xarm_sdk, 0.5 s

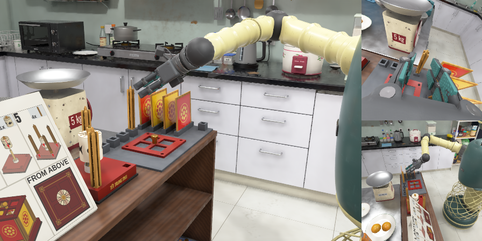R 796 -86 189, 83 0 -56, 0 -100 -1, 38. Base. Camera 209 947 468, 38 -87 -31, -91 -41 1
arm.set_servo_cartesian([796.1, -86.1, 189.2, -179.5, -55.8, -0.7])
arm.set_gripper_position(289)
base.move(0.0, 0.0, 0.0)

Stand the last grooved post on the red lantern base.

arm.set_servo_cartesian([808.3, -92.3, 181.9, -180.4, -55.4, -1.7])
